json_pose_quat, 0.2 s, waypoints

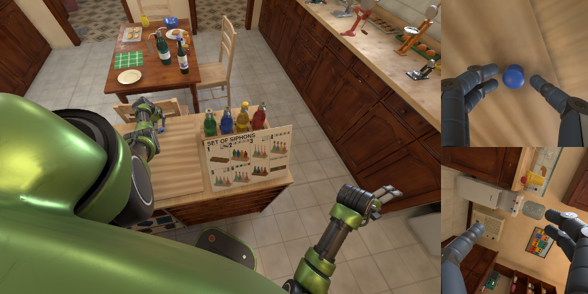R 513 -437 249, 64 -73 -24, 42 7 91, 80, tips 0 -49 145, 12 47 146, -12 48 146. L 527 673 33, -11 -2 -99, 99 10 -11, 41, tips 0 29 145, 12 -29 146, -12 -29 147. Base. Camera 95 33 885, 47 24 -85, 45 -89 0
{"right": {"position": [0.513, -0.437, 0.249], "rotation": [0.608, 0.673, 0.408, 0.107], "gripper": 0.080, "thumb": [0.000, -0.049, 0.145], "index": [0.012, 0.047, 0.146], "middle": [-0.012, 0.048, 0.146]}, "left": {"position": [0.527, 0.673, 0.033], "rotation": [0.037, -0.668, -0.742, 0.044], "gripper": 0.041, "thumb": [0.000, 0.029, 0.145], "index": [0.012, -0.029, 0.146], "middle": [-0.012, -0.029, 0.147]}, "base": [0.000, 0.000, 0.000]}

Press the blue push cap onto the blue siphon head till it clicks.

{"right": {"rotation": [0.607, 0.673, 0.407, 0.108], "thumb": [0.000, -0.050, 0.145], "index": [0.012, 0.048, 0.146], "middle": [-0.012, 0.049, 0.146]}, "left": {"position": [0.527, 0.673, 0.030], "rotation": [0.037, -0.668, -0.742, 0.043], "gripper": 0.042, "thumb": [0.000, 0.030, 0.145]}}
